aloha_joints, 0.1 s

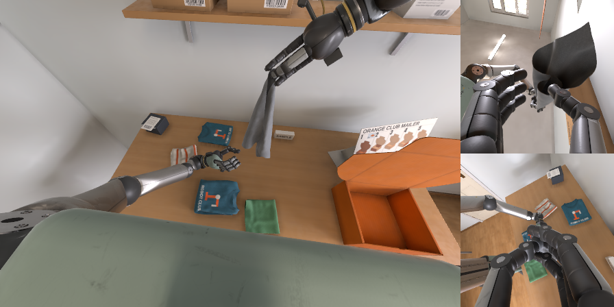R joints 132 45 -114 104 -39 46 -163, 528 -58 1408, 0 68 -73, 93 -26 -25, 0, tips 0 -2 142, 23 -5 144, 0 10 151, -23 -5 144. L joints 29 27 -72 57 17 84 -29, 484 31 1047, -2 -88 48, 100 -5 -6, 33, tips 0 26 145, 23 -24 147, 0 -24 147, -23 -25 147. Torso joints 920. Base. Head 7 57. Camera 125 9 1633, 53 7 -84, 13 -99 0
[0.514, 0.475, -1.264, 0.996, 0.298, 1.464, -0.501, 0.26, 0.000, 0.026, 0.145, 0.023, -0.024, 0.147, 0.000, -0.024, 0.147, -0.023, -0.025, 0.147, 2.302, 0.780, -1.989, 1.815, -0.680, 0.799, -2.841, 0.00, 0.000, -0.002, 0.142, 0.023, -0.005, 0.144, 0.000, 0.010, 0.151, -0.023, -0.005, 0.144, 0.920, 0.000, 0.000, 0.000, 0.129, 0.999]

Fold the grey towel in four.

[0.494, 0.402, -1.179, 0.928, 0.266, 1.545, -0.469, 0.25, 0.000, 0.025, 0.145, 0.023, -0.024, 0.147, 0.000, -0.024, 0.147, -0.023, -0.024, 0.147, 2.322, 0.769, -1.977, 1.794, -0.696, 0.828, -2.833, 0.00, 0.000, 0.003, 0.140, 0.023, -0.005, 0.144, 0.000, -0.005, 0.144, -0.023, -0.004, 0.144, 0.920, 0.000, 0.000, 0.000, 0.130, 0.998]
